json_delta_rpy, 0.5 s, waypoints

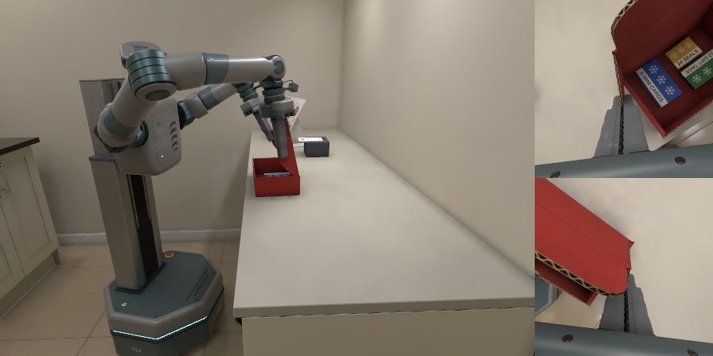R 657 -217 1012, 14 0 -99, 70 -71 9, 2. L 567 25 1008, 45 0 -89, -18 -98 -9, 2. Base. Camera 829 -1157 1274, -22 92 -34, 97 22 -2

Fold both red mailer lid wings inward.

{"right": {"position": {"x": -17.1, "y": 11.2, "z": -5.8}, "rotation": {"roll": 7.3, "pitch": -2.1, "yaw": -21.7}, "grip": 0.00}, "left": {"position": {"x": -7.3, "y": -27.6, "z": -9.6}, "rotation": {"roll": -4.5, "pitch": -5.5, "yaw": 21.5}, "grip": 0.00}, "base": {"forward": 0.0, "left": -0.1, "turn_left": 0.0}}
